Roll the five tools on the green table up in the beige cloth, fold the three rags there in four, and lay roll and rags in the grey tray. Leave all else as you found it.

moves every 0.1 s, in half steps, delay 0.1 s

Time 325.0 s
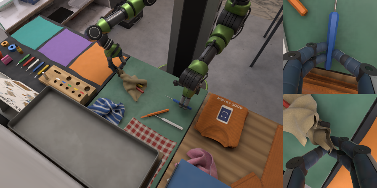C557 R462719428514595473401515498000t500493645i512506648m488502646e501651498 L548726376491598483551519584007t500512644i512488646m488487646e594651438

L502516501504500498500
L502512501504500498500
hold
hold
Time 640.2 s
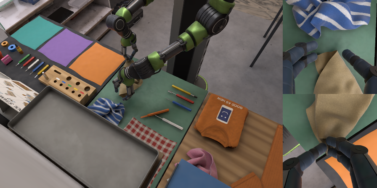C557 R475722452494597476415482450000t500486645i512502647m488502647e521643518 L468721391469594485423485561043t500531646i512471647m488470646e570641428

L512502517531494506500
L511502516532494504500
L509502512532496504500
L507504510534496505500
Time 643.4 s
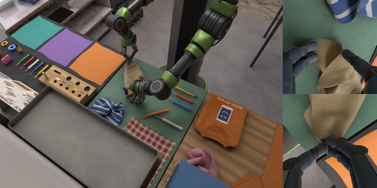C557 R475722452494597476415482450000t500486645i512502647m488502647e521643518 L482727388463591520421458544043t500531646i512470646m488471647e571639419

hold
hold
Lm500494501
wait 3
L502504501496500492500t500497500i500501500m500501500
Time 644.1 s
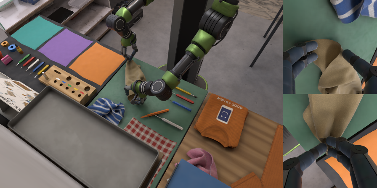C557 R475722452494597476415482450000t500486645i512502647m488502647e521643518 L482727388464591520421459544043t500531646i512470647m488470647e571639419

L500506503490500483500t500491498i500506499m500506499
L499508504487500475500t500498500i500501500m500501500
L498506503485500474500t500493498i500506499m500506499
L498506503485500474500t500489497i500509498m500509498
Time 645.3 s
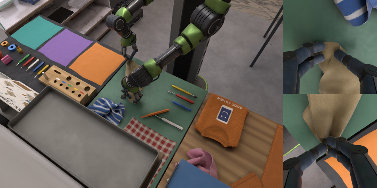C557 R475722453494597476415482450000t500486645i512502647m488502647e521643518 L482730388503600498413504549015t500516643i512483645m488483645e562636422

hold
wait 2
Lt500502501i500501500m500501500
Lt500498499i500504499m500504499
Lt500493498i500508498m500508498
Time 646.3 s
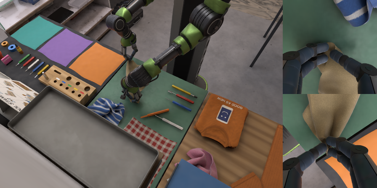C557 R475722452494597476415482450000t500486645i512502647m488502647e521643518 L482730388504600498413504549000t500506640i512492643m488492643e561636422

Lt500497500i500503500m500503500
Lt500497500i500503500m500503500
Lt500497499m500504499
L503498500t500496499i500504499m500504499
Lt500495499i500504499m500504499
Li500504499m500504499
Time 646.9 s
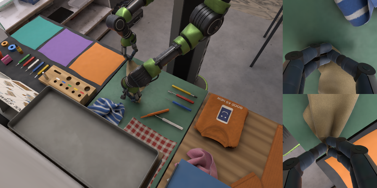C557 R475722452494597476415482450000t500486645i512502647m488502647e521643518 L482730388503600498413504549000t500503641i512495644m488495643e562636422

Li500505498m500505498
Lt500495498m500506498
L504500501i500506498
Lt500494497
hold
Lm500506498
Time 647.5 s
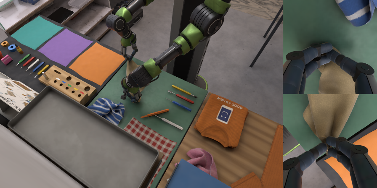C557 R475722452494597476415482450000t500486645i512502647m488502647e521643518 L482730388503600498413504549000t500503641i512496644m488496644e562636422

hold
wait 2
Li500506498
hold
L503494502499502502500
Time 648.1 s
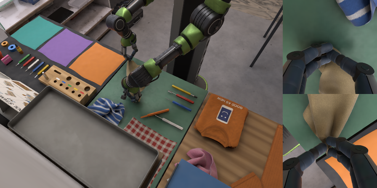C557 R475722452494597476415482450000t500486645i512502647m488502647e521643518 L482730388503600498413504549000t500503641i512496644m488496644e562636422

L505484504498508503500
L508474506495512506500t500493497
L510468507495514506500
L511468508494514505500
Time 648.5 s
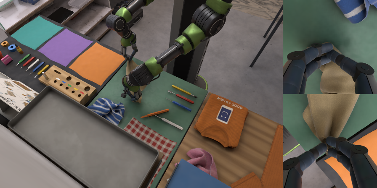C557 R475722452494597476415482450000t500486645i512502647m488502647e521643518 L483727389501600495416503554000t500503642i512496644m488496644e566639425

L510468507494514505500m500506497
L510468507492514507500i500506497
L510470507495514506500
L508476506496512505500
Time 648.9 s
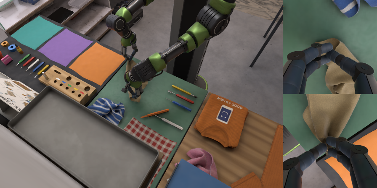C557 R475722452494597476415482450000t500486645i512502647m488502647e521643518 L484722390497600492420503560000t500503642i512496644m488496644e570640427

L505486504498508503500
L503494502
hold
Lt500499501i500501500m500502500
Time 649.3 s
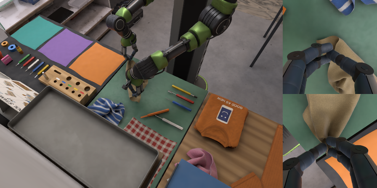C557 R475722452494597476415482450000t500486645i512502647m488502647e521643518 L485720390495599491423502563000t500504643i512496645m488496645e572642429

Lt500504502i500497501m500498501
L499500502501498498500t500506503i500495502m500495502
L497500500501496496500t500514503i500488502m500488502
L496502499501494496500t500521502i500481501m500480501
L494502498501492496500t500520501i500481501m500480501
L494504498501492496500i500486500m500486500
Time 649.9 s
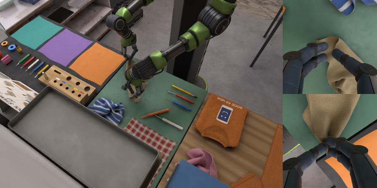C557 R475722452494597476415482450000t500486645i512502647m488502647e521643518 L484720390497600491421503561020t500520646i512482647m488482647e571641428

L494504498502492494500
L494504498502494494500
L494502498502494494500
L496504499502494494500
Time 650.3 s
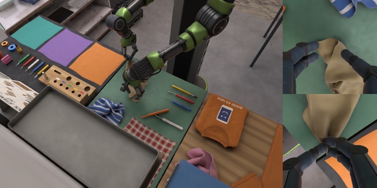C557 R475722452494597476415482450000t500486645i512502647m488502647e521643518 L483721390501600492419505558040t500529646i512472647m488472647e567640426

L494504498501492496500
L496502499501494496500
hold
L502500501
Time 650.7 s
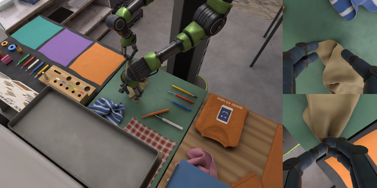C557 R475722452494597476415482450000t500486645i512502647m488502647e521643518 L482722389504600493417507555040t500529646i512472647m488472647e565638425

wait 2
Lt500499500i500501500m500501500
L504498501500512500500t500497500i500502500m500502500
L508498503498524499500t500492498i500506499m500506499
L512498504498534499500t500497499i500502499m500502499
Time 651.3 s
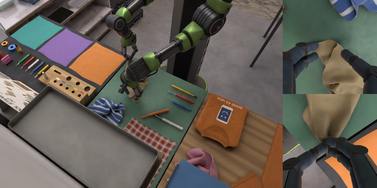C557 R475722452494597476415482450000t500486645i512502647m488502647e521643518 L482722389505600493418508557037t500527646i512473647m488473647e565638425

L512500504497538500500t500492498i500506499m500506499
L512500504498538499500t500502501i500500501m500500501
L510500503498538499500i500500501
L510498503498538499500
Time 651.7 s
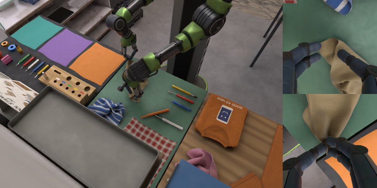C557 R475722452494597476415482450000t500486645i512502647m488502647e521643518 L484722390503600491433509574029t500522645i512477646m488477646e564638424

L512500504498538499500m500499500
L512500504498538499500
L512500504498538499500
L510500503498538499500
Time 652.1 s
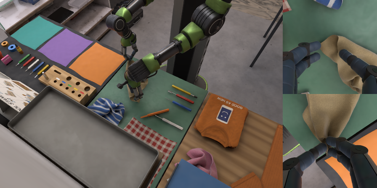C557 R475722452494597476415482450000t500486645i512502647m488502647e521643518 L485722390502599489449510586032t500525645i512476647m488476647e563637424

L509500504498538499500
L508500503498538499500
L508500503498538499500
L508500503498538499500
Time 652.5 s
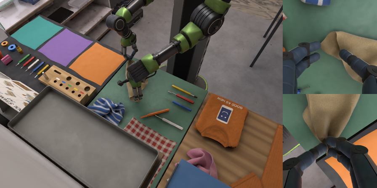C557 R475722452494597476415482450000t500486645i512502647m488502647e521643518 L487722391499599488473512596032t500525645i512476647m488475647e562636423

L509502504498538499500
L508502503498538499500
L508502503498538499500
L506502502498538499500
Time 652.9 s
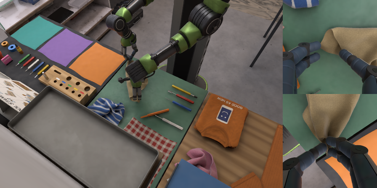C557 R475722452494597476415482450000t500486645i512502647m488502647e521643518 L488723391497599487496513599032t500525645i512476647m488475647e560635422

L505502504498538499500
L505502504498538499500
L506502505498538499500
L506502505498538499500
